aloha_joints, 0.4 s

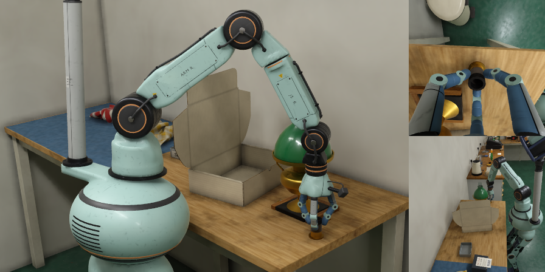R joints 57 44 106 12 26 150, 243 -417 826, 0 -1 -100, -79 61 -1, 28, tips 0 -22 147, 19 11 147, -19 11 147. Torso joints 298. Base. Camera -1085 -1191 1592, 71 63 -31, 65 -76 -5
[1.000, 0.772, 1.852, 0.206, 0.458, 2.614, 0.20, 0.000, -0.022, 0.147, 0.019, 0.011, 0.147, -0.019, 0.011, 0.147, 0.298, 0.000, 0.000, 0.000]

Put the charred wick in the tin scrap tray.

[1.000, 0.772, 1.851, 0.206, 0.458, 2.614, 0.07, 0.000, -0.013, 0.143, 0.008, 0.005, 0.141, -0.009, 0.005, 0.142, 0.298, 0.000, 0.000, 0.000]
